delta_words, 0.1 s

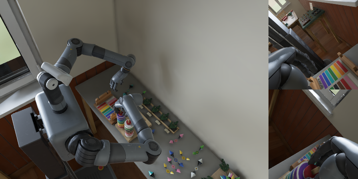R -97 1281 824, 1 100 0, -87 1 50, 24, tips 16 26 123, 25 66 124, 6 68 125, -14 62 121. L -124 1240 1022, 0 100 0, 78 0 62, 44, tips 16 -17 123, 26 -77 124, 6 -77 125, -15 -77 121. Camera 1479, 0 78 62, 100 1 0

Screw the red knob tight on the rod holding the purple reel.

R down 4 near 1 cw 25 close 15t504523493i499485496m500491497r500499500 L right 0t500500500i500500500m500500500r500500500
